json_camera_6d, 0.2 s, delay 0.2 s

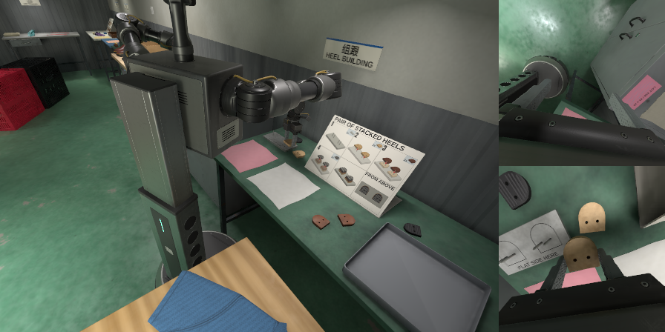R 224 -136 1289, -4 82 58, 44 53 -72, 57. L -362 -383 1332, -3 81 59, 57 -47 67, 110. Base. Camera 723, 3 -81 -59
{"right": {"position": [0.224, -0.136, 1.289], "rotation": [0.897, -0.228, 0.378, 0.440, 0.531, -0.724], "gripper": 0.057}, "left": {"position": [-0.362, -0.383, 1.332], "rotation": [-0.823, -0.352, 0.446, 0.568, -0.472, 0.675], "gripper": 0.110}, "base": [0.000, 0.000, 0.000]}

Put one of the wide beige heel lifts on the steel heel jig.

{"right": {"position": [0.223, -0.181, 1.351], "rotation": [0.821, -0.317, 0.475, 0.570, 0.494, -0.656], "gripper": 0.050}, "left": {"position": [-0.363, -0.383, 1.332], "rotation": [-0.823, -0.351, 0.447, 0.567, -0.471, 0.675], "gripper": 0.110}, "base": [0.000, 0.000, 0.000]}
